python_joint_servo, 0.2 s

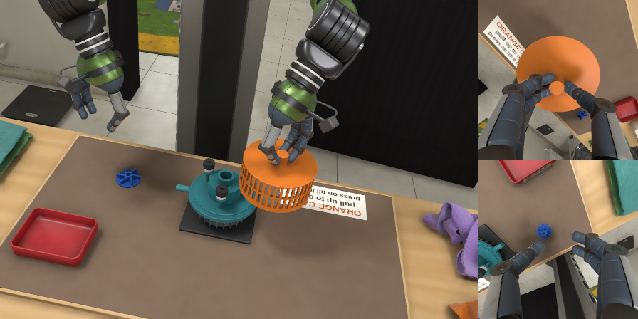R joints 17 -7 104 30 -87 111, 407 -285 191, -9 -10 -99, -59 -79 13, 42, tips 0 -30 146, 12 29 146, -12 29 146. L joints -15 12 86 26 -70 137, 543 51 222, -2 2 -100, 57 -82 -3, 13, tips 0 15 145, 12 -14 146, -12 -15 147. Torso joints 823. Base. Camera 1149 -153 740, -74 16 -65, 10 99 12
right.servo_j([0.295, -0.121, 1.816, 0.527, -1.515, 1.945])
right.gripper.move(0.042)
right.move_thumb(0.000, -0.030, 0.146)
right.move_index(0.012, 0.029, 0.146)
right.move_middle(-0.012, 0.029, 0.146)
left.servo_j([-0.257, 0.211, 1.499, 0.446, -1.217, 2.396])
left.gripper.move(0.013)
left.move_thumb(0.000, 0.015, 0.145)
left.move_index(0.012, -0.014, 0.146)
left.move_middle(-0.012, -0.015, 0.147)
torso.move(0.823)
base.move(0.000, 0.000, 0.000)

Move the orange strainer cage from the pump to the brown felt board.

right.servo_j([0.295, -0.122, 1.817, 0.527, -1.515, 1.945])
right.move_thumb(0.000, -0.031, 0.146)
left.servo_j([-0.139, 0.259, 1.349, 0.512, -1.180, 2.232])
left.gripper.move(0.000)
left.move_thumb(0.000, -0.015, 0.128)
left.move_index(0.012, 0.008, 0.135)
left.move_middle(-0.012, 0.010, 0.135)
